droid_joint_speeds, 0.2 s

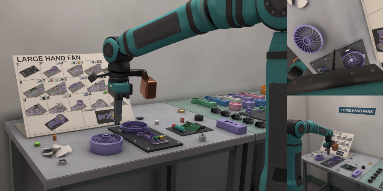R joints -37 -1 109 0 71 117, 520 344 78, 0 1 -100, 99 17 0, 5. Camera -557 429 373, 97 -15 -20, -15 -99 2

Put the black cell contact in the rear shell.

[0.27, -0.40, 0.40, -0.01, -0.02, -0.76, 1.00]
